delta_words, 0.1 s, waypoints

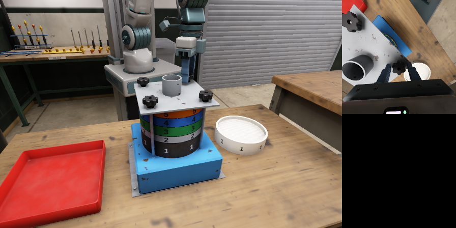R 56 189 574, -1 100 -1, 41 1 91, 45. Base. Camera 461, 0 50 87, 100 -1 0

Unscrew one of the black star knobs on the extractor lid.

R up 1 near 1 cw 2 close 36 B500500500
